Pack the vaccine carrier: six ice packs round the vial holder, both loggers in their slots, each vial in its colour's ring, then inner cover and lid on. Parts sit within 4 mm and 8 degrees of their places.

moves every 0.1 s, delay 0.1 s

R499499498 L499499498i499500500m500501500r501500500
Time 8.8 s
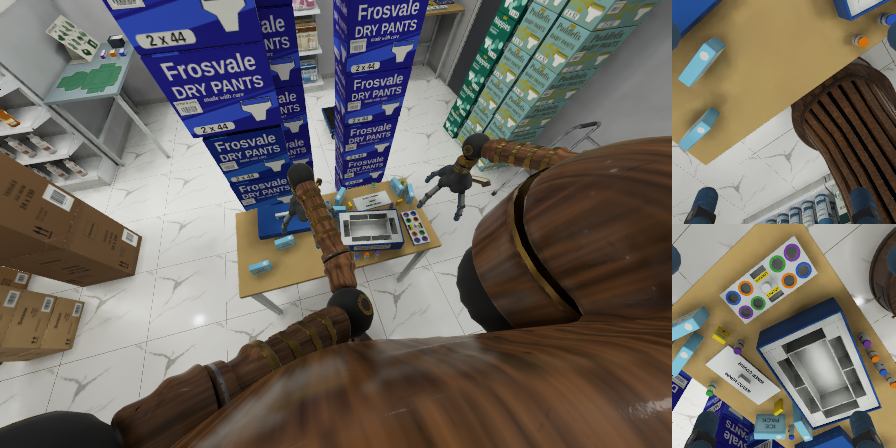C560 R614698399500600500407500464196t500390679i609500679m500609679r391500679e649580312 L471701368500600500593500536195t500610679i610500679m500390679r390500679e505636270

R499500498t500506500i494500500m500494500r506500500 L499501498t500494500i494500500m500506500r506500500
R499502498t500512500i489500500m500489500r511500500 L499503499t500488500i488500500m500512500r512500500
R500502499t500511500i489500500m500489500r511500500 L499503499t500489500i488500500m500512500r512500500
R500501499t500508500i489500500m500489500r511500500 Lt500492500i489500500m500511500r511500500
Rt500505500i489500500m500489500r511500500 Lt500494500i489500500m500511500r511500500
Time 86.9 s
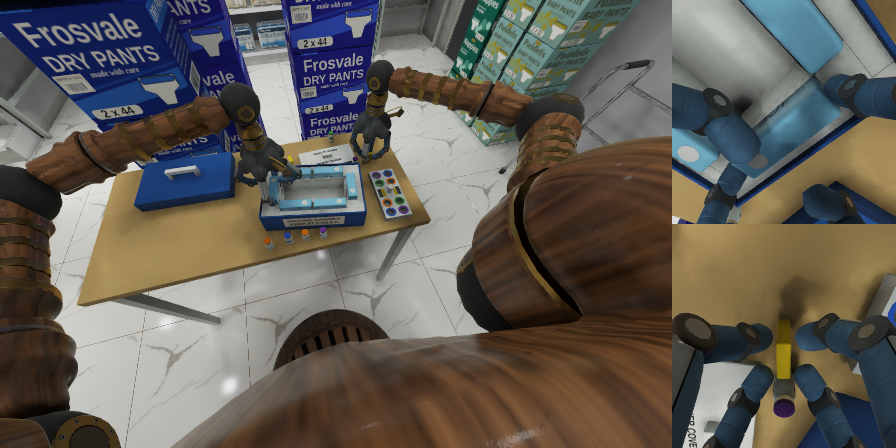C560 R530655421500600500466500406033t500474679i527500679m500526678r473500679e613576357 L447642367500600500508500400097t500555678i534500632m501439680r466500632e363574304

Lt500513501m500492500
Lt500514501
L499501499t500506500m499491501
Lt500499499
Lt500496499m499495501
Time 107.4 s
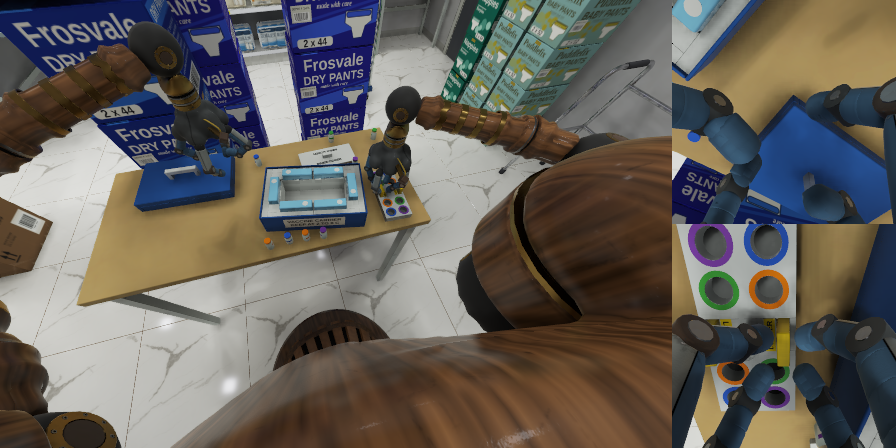C560 R538648377501600499417501556031t500475679i526500679m500525679r475500678e634584337 L416620371500600500508500400060t500537675i534500632m500458679r466500632e350562292

R472470509e474484530 L527496467
R460478513e466488536 L529496466
R453486515 L529497466
R451491515 L528498467
R451495515501500500500 L525500470
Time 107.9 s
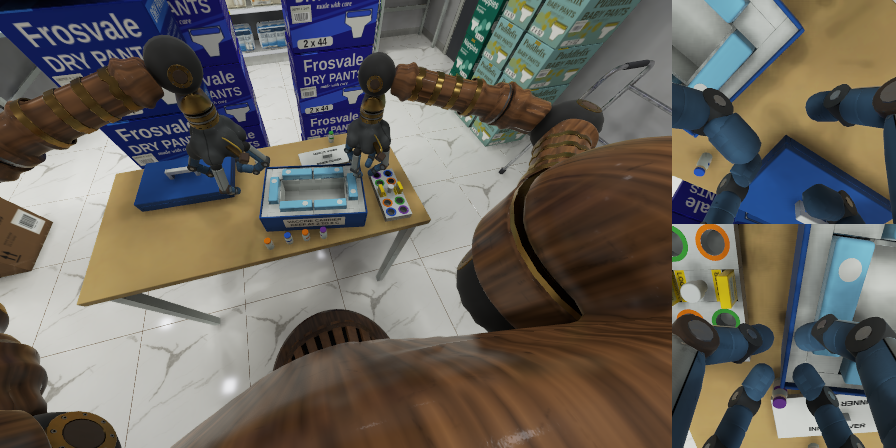C560 R519635384501600498417502556031t500475679i526500679m500525679r475500678e620576352 L432618353500600500508500400060t500537675i534500632m500458679r466500632e350562291

R451497515e454496529 L520501475e503501504
R451498515e454496526 L513503484e503501502
R451499515e453498523 L507505491
R451500516e452499520 L503504495
R451500516e452500517
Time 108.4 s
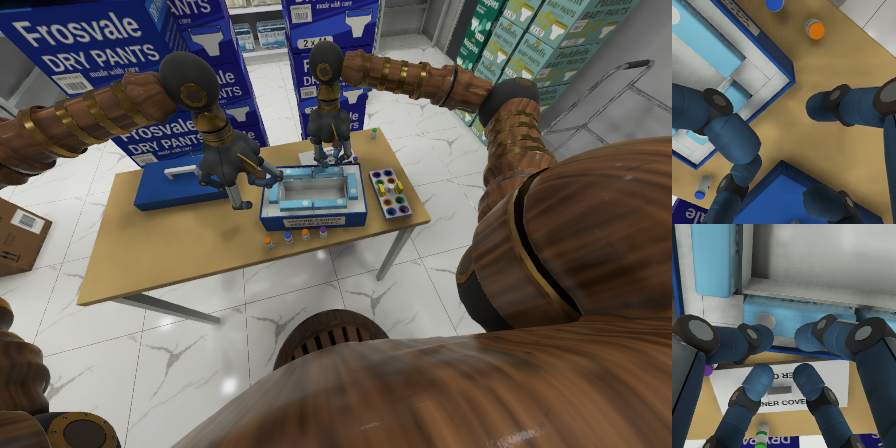C560 R489634394502600498417502556031t500475679i526500679m500525679r475500678e589573370 L441620344500600500508500400060t500537675i534500632m500458679r466500632e351563293

R451500516e453500514
R452500516e452498512
R452500516502500501500e450496510
R452500516e451498507
R452501516e451499504
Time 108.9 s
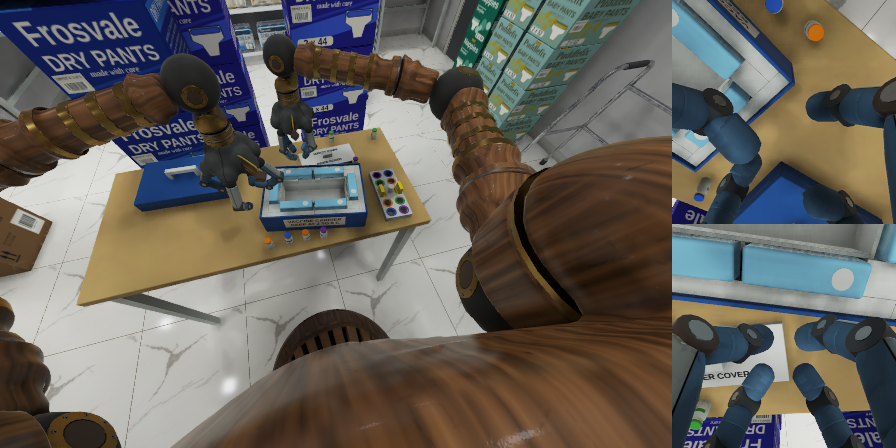C560 R464635402501600499417502556031t500475679i526500679m500525679r475500678e567572376 L441620344500600500508500400060t500537675i534500632m500458679r466500632e351563292

R452502516e447498502
R452503516e447497499
R453505516
R454506516
R455509515
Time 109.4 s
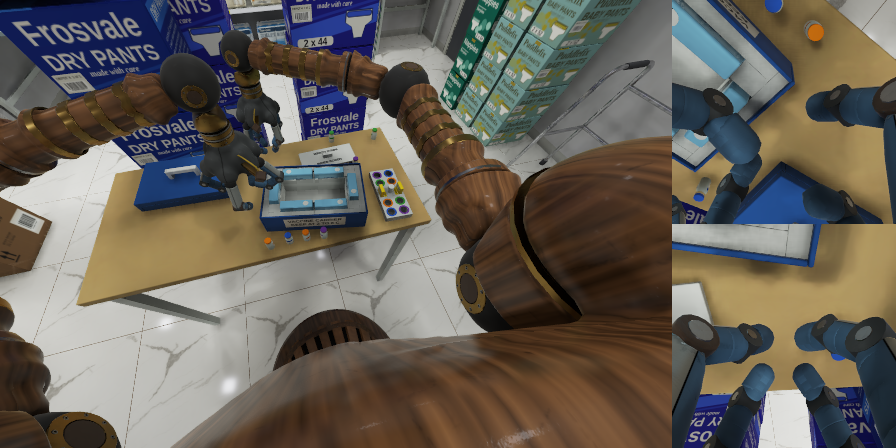C560 R437637411501600499417502556031t500475679i526500679m500525679r475500678e537570376 L441620344500600500508500400060t500537675i534500632m500458679r466500632e352563292

R462514513
R472517511
R485517506
R496515502e491506496
R502509501
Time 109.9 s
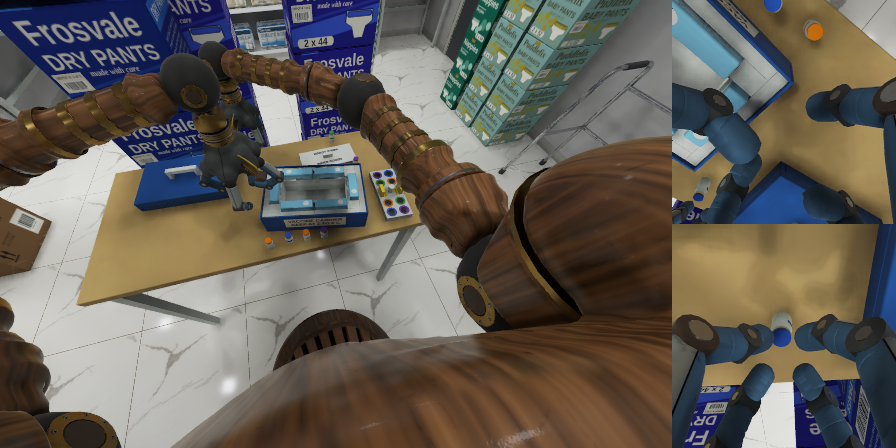C560 R420645416501600499417502556031t500475679i526500679m500525679r475500678e514573370 L441620344500600500508500400060t500537675i534500632m500458679r466500632e352563292

R504502501501500501500
hold
hold
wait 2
R502499499
hold
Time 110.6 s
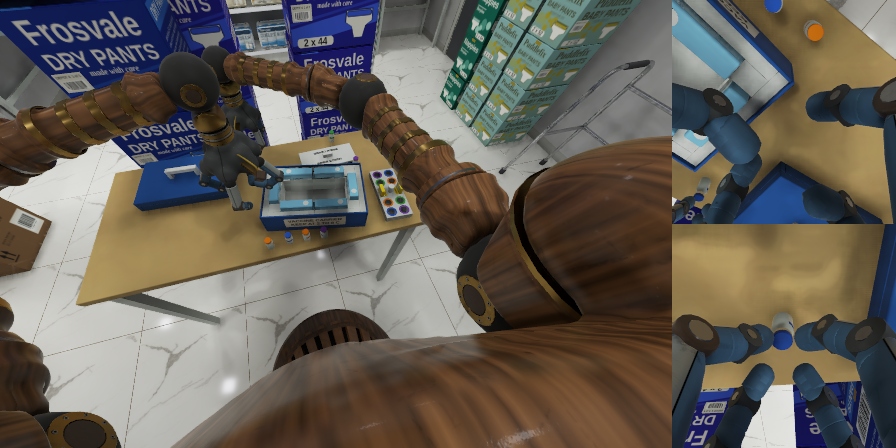C560 R421646417500600500417500556031t500475679i526500679m500525679r475500678e515573370 L441619344500600500508500400060t500537675i534500632m500458679r466500632e352563292

R502499499
hold
hold
R501509499t500502500i498500499m500499500r502500500
R501518499t500503499i495500498m500496499r503500499
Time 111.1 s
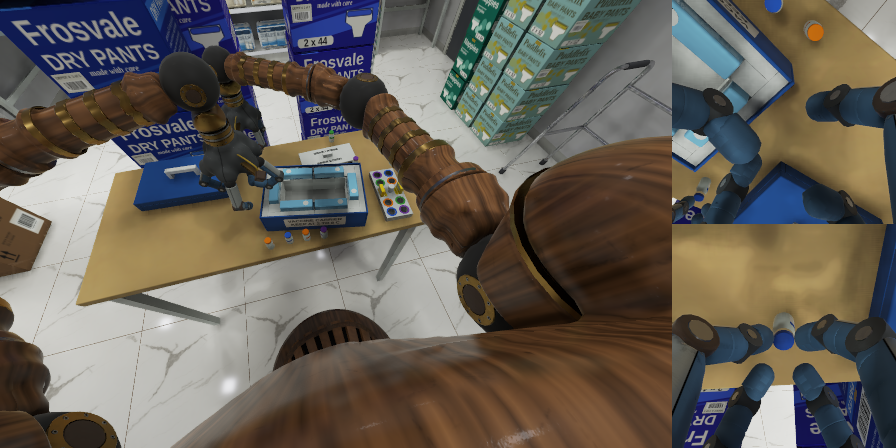C560 R421647417500600500417500556031t500475679i526500679m500525679r475500678e515573371 L441619344500600500508500400060t500537675i534500632m500458679r466500632e352563292

R502519499t500501500i498500500m500499500r501500501
R502514499
R501507499
R501501499r501500500
hold
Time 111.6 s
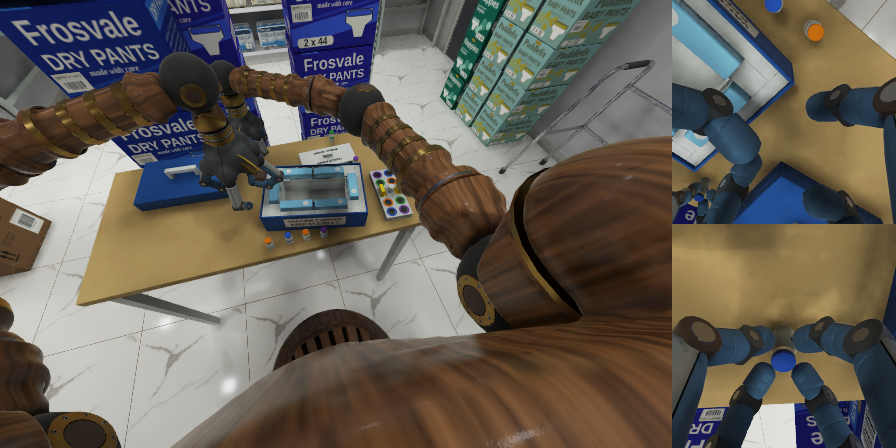C560 R421655417500600500417500556028t500476679i524500679m500523679r476500679e514578370 L441619344500600500508500400060t500537675i534500632m500458679r466500632e352563292

hold
Lt500503502i501500505m500497502r499500505
Lt500521507i512500525m500481505r488500525
Lt500541509i540500544m500457505r460500544
Lt500561502i559500539m500445499r441500539
Lt500547497i556500520m500452495r443500520
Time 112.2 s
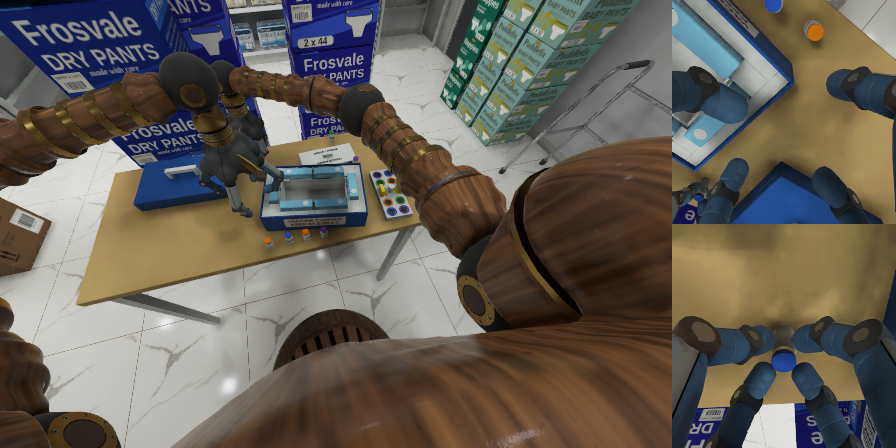C560 R421655417500600500417500556028t500476679i524500679m500523679r477500679e515578370 L441619344500600500508500400142t500580685i571500676m500419685r429500676e352563292

hold
Lt500513496i519500498r481500498
Lt500507498
hold
Rt500504500i495500500m500496500r505500500 Lt500489501i496500500m500503500r504500500
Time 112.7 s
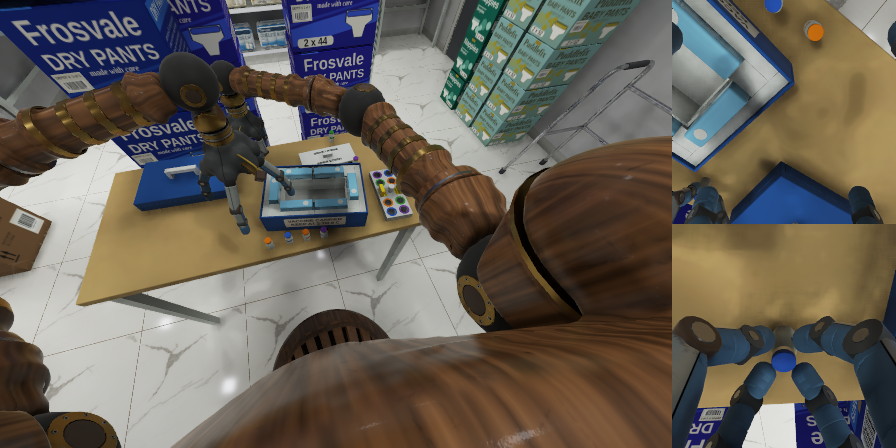C560 R421654417500600500417500556028t500476679i524500679m500523679r477500679e515578370 L441619344500600500508500400195t500610678i609500679m500391679r391500679e352563292

Rt500505500i494500500m500495500r506500500 Lt500482501i489500500m500509500r511500500
Rt500505500i494500500m500495500r506500500 Lt500486500i488500500m500511500r512500500
Rt500505500i494500499m500495500r506500499 Lt500494499i489500499m500510499r511500499
Rt500505500i498500499m500499500r501500499 Lt500497499i489500499m500510499r511500499
Rt500502499i495500498m500496498r505500498 Lt500497500i489500500m500510500r512500500
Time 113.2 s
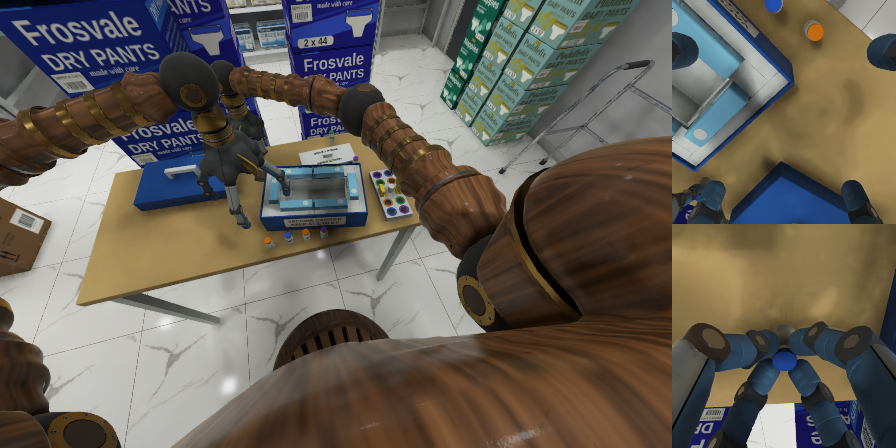C560 R421654417500600500417500556018t500482680i519500680m500519680r482500680e515578370 L441619344500600500508500400170t500594679i594500679m500404679r406500679e352563292

Rt500504497i491500496m500492496r509500496 Lt500495500i487500500m500511500r513500500
Rt500503497r509500496 Lt500493500i487500500m500512500r513500500
Ri492500496 Lt500492500i488500500m500511500r513500500
Rm500494497 Lt500492500i488500500m500512500r513500500
Lt500492500i488500500m500512500r512500500
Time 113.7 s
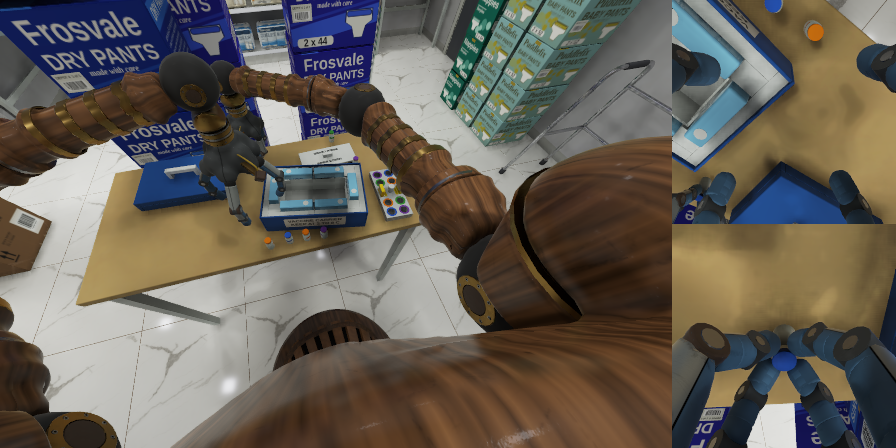C560 R421655417500600500417500556017t500482679i518500680m500518679r482499680e515578370 L441619344500600500508500400143t500584679i575500679m500421679r426500679e352563292

Lt500491500i488500500m500512500r512500500
Lt500491500i488500500m500512500r512500500
Lt500491500i488500500m500512500r512500500
Lt500489500i488500500m500512500r512500500
Lt500488500i488500500m500512500r512500500
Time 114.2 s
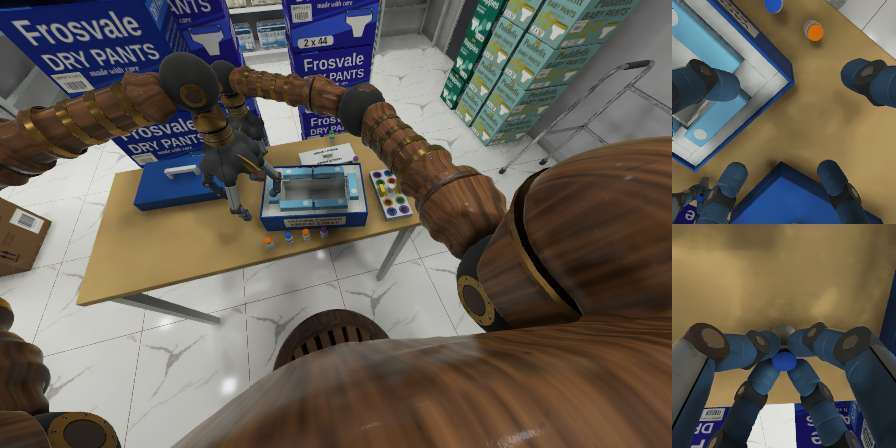C560 R421655417500600500417500556017t500482679i518500680m500518679r482499680e515578370 L441619344500600500508500400111t500570679i557500679m500439679r444500679e352563292

Lt500488500i488500500m500512500r511500500
Lt500488500i488500500m500513500r511500500
Lt500488500i488500500m500513500r512500500
Rr508502496 Lt500488500i488500500m500513500r512500500
Lt500488500i488500500m500513500r512500500
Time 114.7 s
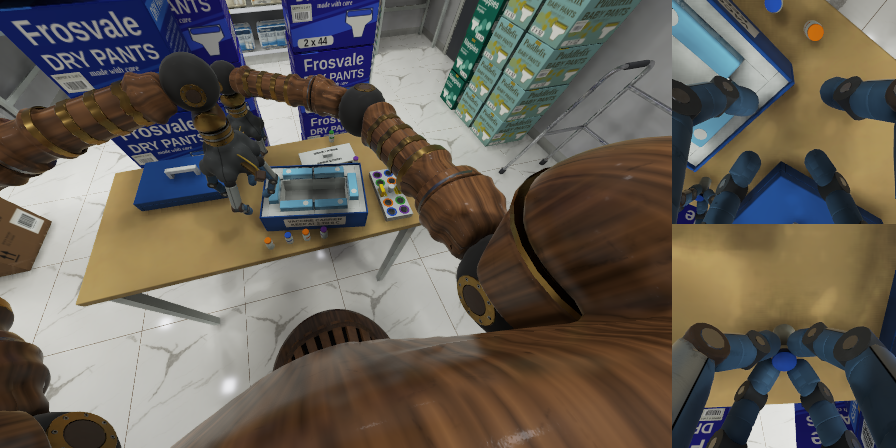C560 R421654417500600500417500556017t500482679i518500680m500518679r482499680e515578370 L441619344500600500508500400073t500550679i539500679m500458679r461500679e352563292

Lt500488500i488500500m500513500r512500500
Lt500488500i494500500m500512500r505500500
Lt500488500i494500500m500507499r506500500
Lt500488500m500505499
Lt500498499i494500498m500506498r506500498
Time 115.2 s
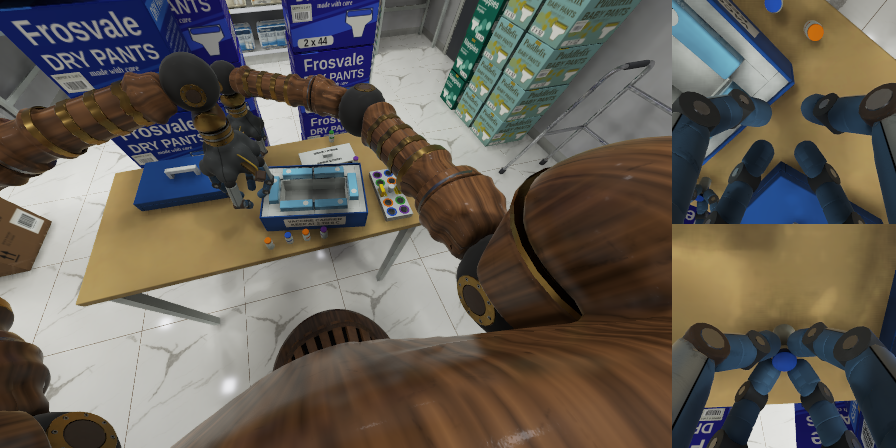C560 R421654417500600500417500556017t500482679i518500680m500519679r482500680e515578370 L441619344500600500508500400037t500531679i526500679m500474679r474500679e352563292

Lt500499500i499500500m500501500r501500500
Lt500499500i499500500r501500500
Lt500495499i496500498m500503498r504500498
Lt500499500i501500500m500499500r499500500
R503497499 L502501498501501500500t500499500i500501500m500501500r500501500
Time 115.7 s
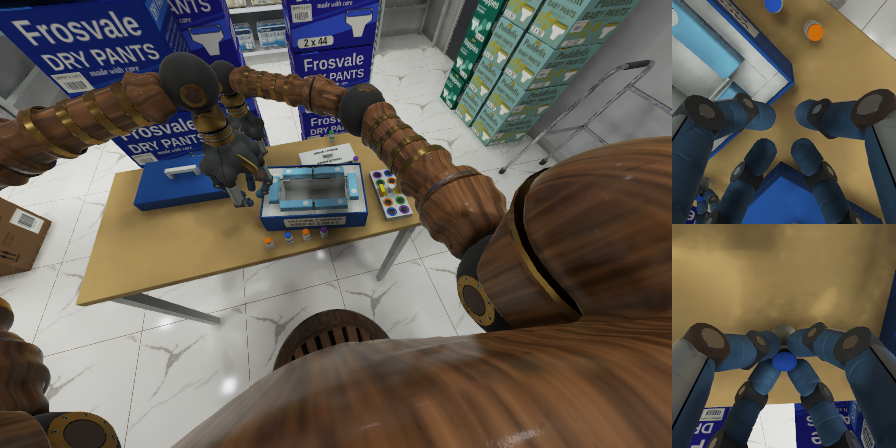C560 R421654417500600500417500556017t500482679i518500680m500519679r482500680e515578370 L441619344500600500508500400028t500525678i522500678m500478678r478500678e352563292

R507491498 L503506492501505501500t500498499i497500499m500504499r503500499
R515485497 L506512484502509502500i495500498m500505498r505500498
R530483496e533494509 L509520476504514502500t500499501i502500501m500497501r498500501
R543484494e546495511 L510527470504519503500m500495502
R549485493e551498509 L510531469504521503500
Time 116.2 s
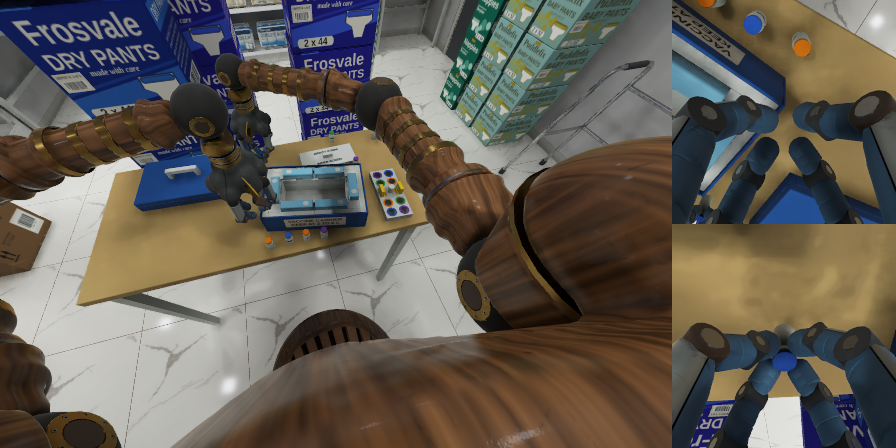C560 R431649416500600501417500556017t500482679i518500680m500519679r482500680e524576373 L444628336498600504490504401026t500524678i521500678m500479678r479500678e351566291

R551487493e552500506 L510533472504520503500
R552489493e549500504 L507531479504517503500
R552490493e548500501 L504527487503514502500
R552489493e549499498 L502520493502508501500
R552489492e547499496 L501513497501503501500
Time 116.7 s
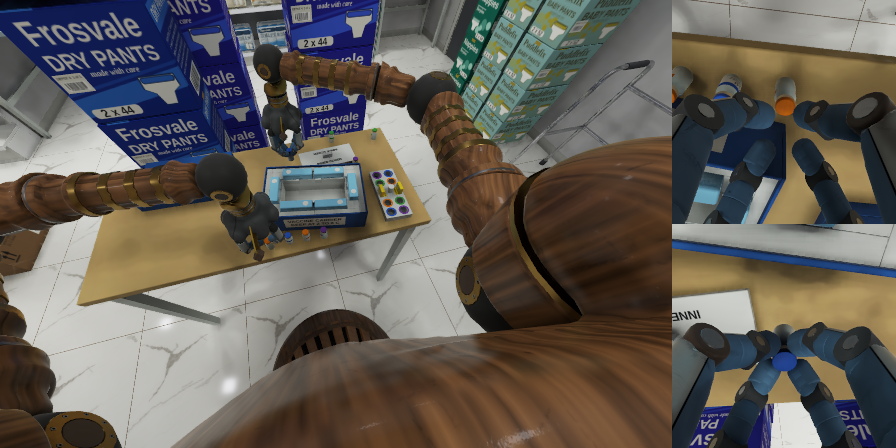C560 R459642412500600501417499556017t500482679i518500680m500519679r482500680e554575376 L447644325496599513458510410029t500524679i524500679m500476679r476500679e350574289

R552490492e545499494 L501505499500501500500
R552490492e544499492
R551489493e546497489 L500499499
R551489493499500500500t500503499i492501496m500493496r508500496e544499487
R551489492e543498485
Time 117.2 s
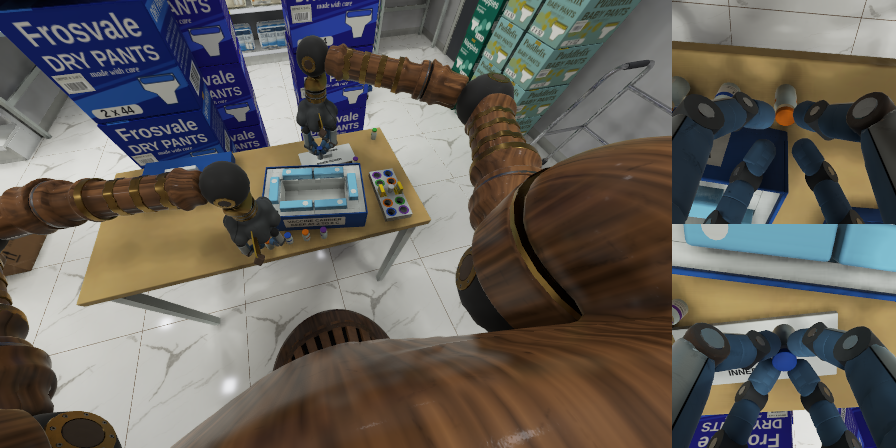C560 R487637408499600501417499556017t500482679i518500680m500519679r482500680e582574372 L447647325496599513457510410029t500524679i524500679m500476679r476500679e349576289

R552489492e540497484
R552489493e539497482
R551491493e538498480
R551493492e537499478
R551495492e536500476
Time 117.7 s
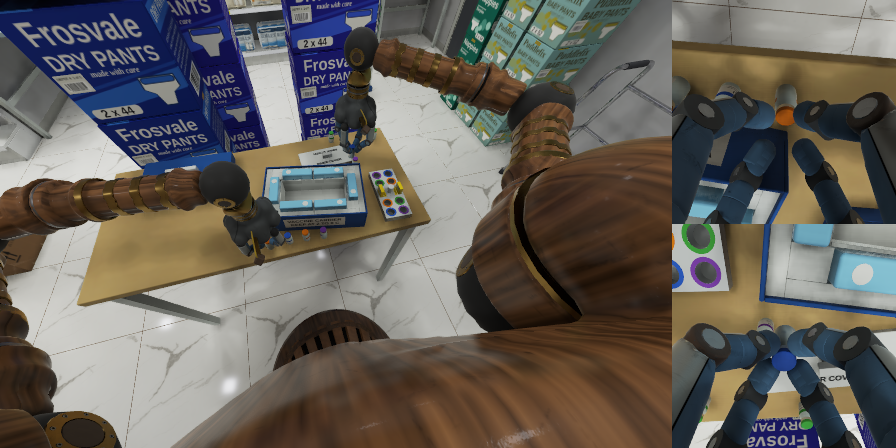C560 R516632405499600501417499556017t500482679i518500680m500518679r482499680e608572361 L446647325496599513457510410029t500524679i524500679m500476679r476500679e349576289

R551498492e535501474
R550503492e534503472
R547511493e530508472
R540518494e524511475
R526526495e514514483
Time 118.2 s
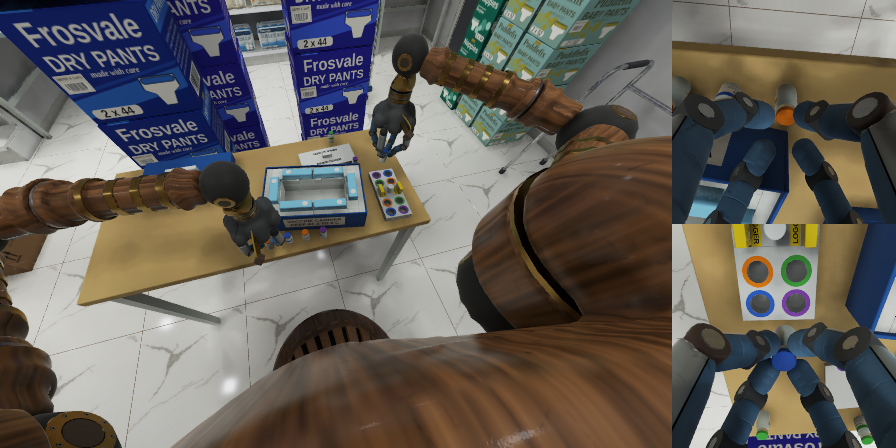C560 R543635401499600500417499556017t500482679i518500680m500518679r482499680e629574345 L446647325496599513457510410029t500524679i524500679m500476679r476500679e349576289

R513529497e505517491
R504523499e499513498
R500515499i492500496m501494497r508502496e497508501
hold
R500500498
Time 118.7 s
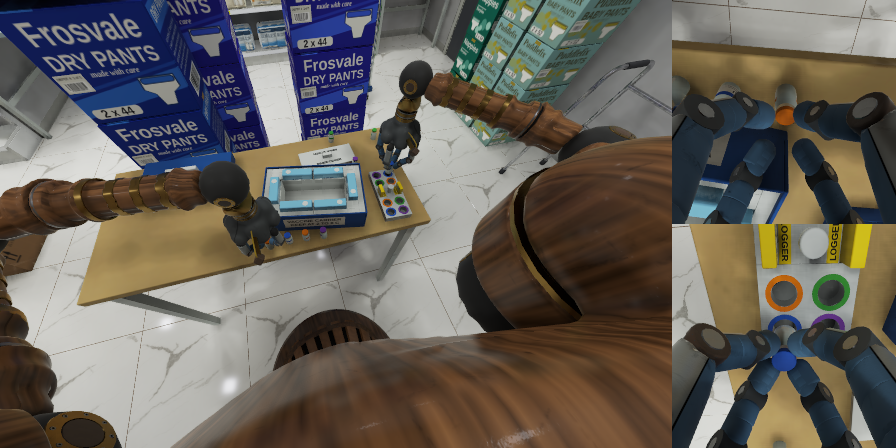C560 R549647400500600500417500556017t500482679i518500680m500518679r482499680e633581339 L446647325496599513457510410029t500524679i524500679m500476679r476500679e349576288

hold
hold
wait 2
R498498499 L499500499
L498500499
hold
